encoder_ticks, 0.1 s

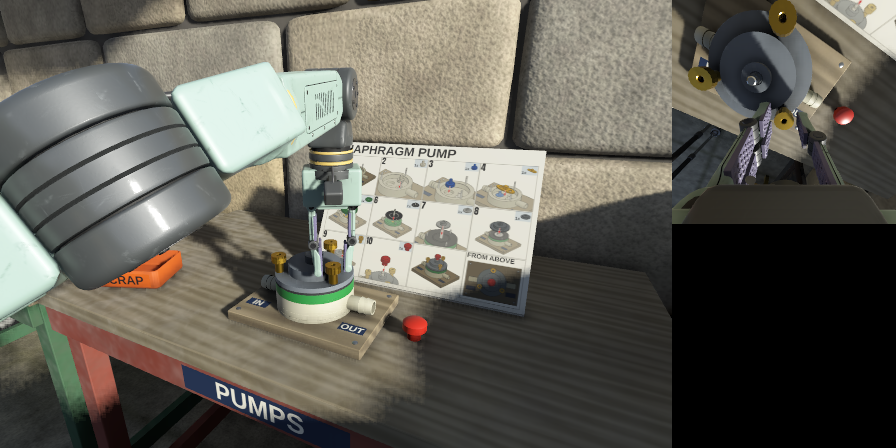R joints 53 119 -97 70 -61 94 164, 796 -164 124, 0 0 -100, 52 -85 0, 33. Torso joints 560. Base. Camera 322 -442 372, 82 47 -33, 49 -87 -1
2656,3399,947,2847,1358,3115,3919,33,560,0,0,2048

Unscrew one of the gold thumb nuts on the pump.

2656,3399,948,2847,1357,3115,3914,17,560,0,0,2048
